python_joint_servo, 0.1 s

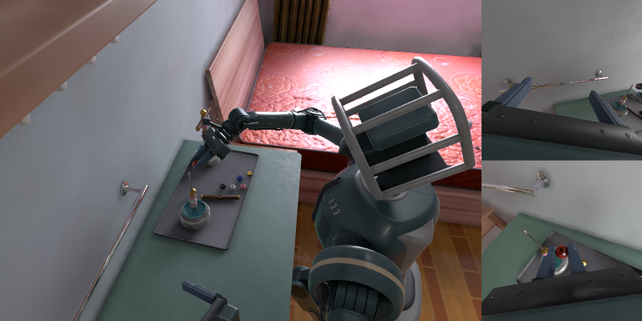R joints 62 48 -54 101 -104 55 -2, 582 -139 992, 54 57 -61, 72 -69 -1, 24. L joints -1 42 59 142 -105 77 -5, 367 394 1157, 98 -16 -14, -19 -97 -16, 110. Torso joints 353. Base. Camera 151 594 1769, 26 -69 -68, -94 -34 0
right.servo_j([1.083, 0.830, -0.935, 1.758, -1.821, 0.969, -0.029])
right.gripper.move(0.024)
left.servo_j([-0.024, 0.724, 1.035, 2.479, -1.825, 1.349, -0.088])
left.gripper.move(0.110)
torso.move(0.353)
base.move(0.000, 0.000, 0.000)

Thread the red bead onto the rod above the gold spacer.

right.servo_j([1.174, 0.776, -0.924, 1.778, -1.791, 1.062, 0.010])
right.gripper.move(0.000)
